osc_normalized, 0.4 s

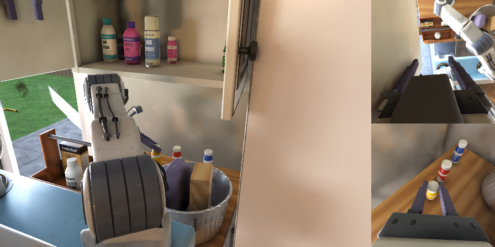R 836 58 1101, 49 -58 -66, -77 -64 0, 29. L 533 255 1575, 0 0 -100, 0 -100 0, 80. Camera 14 -384 1574, 86 34 -37, 37 -93 1

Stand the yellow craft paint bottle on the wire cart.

[0.000, 0.000, 0.000, 0.000, 0.000, 0.000, -0.29, 0.000, 0.000, 0.000, 0.000, 0.000, 0.000, -1.00]
